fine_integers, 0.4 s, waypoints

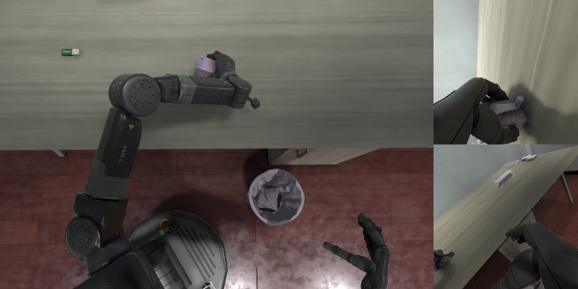R 558 -91 1008, -9 86 -50, 99 1 -17, 96, tips 15 -12 123, 21 106 124, 4 106 125, -13 107 122, -28 104 102. L 559 516 779, -40 50 -77, -79 -62 0, 44, tips 15 -16 125, 21 -75 125, 4 -75 125, -12 -75 122, -27 -82 111. Camera 328 126 1782, 11 16 -98, 84 -54 0
55847,-9101,100802,-16155,-14796,-7466,9600,1492,-1201,12307,2112,10563,12425,393,10631,12533,-1256,10666,12163,-2815,10435,10224,55925,51574,77901,-24321,11861,8802,4400,1502,-1630,12464,2050,-7514,12544,429,-7547,12546,-1230,-7537,12156,-2674,-8232,11099

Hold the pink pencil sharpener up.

55888,-9084,100783,-16152,-14797,-7471,9600,1492,-1200,12307,2112,10562,12425,393,10631,12533,-1256,10666,12164,-2815,10434,10224,55918,51578,77904,-24392,11756,8838,2625,1697,-4227,11850,2025,-6354,12352,430,-6867,12355,-1230,-7037,12156,-2750,-8909,10958
